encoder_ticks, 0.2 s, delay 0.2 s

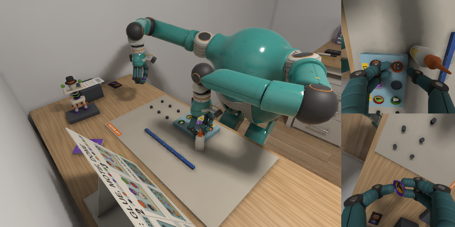R joints 100 96 -55 118 108 -98 17, 424 -321 118, -1 0 -100, 85 53 -1, 12, tips 0 -16 129, 12 13 130, -12 14 130. L joints 116 54 -74 113 -81 89 85, 434 64 49, -1 0 -100, 100 0 -1, 33, tips 0 26 145, 12 -24 146, -12 -25 146. Torso joints 384. Base. Camera 880 442 557, -51 -63 -59, -75 66 -5
3184,3142,1426,3390,3277,933,2247,12,0,-16,129,12,13,130,-12,14,130,3364,2661,1208,3337,1124,3065,3017,33,0,26,145,12,-24,146,-12,-25,146,384,0,0,2048

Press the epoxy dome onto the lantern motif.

3184,3142,1426,3390,3277,933,2247,12,0,-16,129,12,13,131,-12,13,130,3355,2655,1222,3315,1211,3091,3008,34,0,26,145,12,-24,146,-12,-25,146,384,0,0,2048
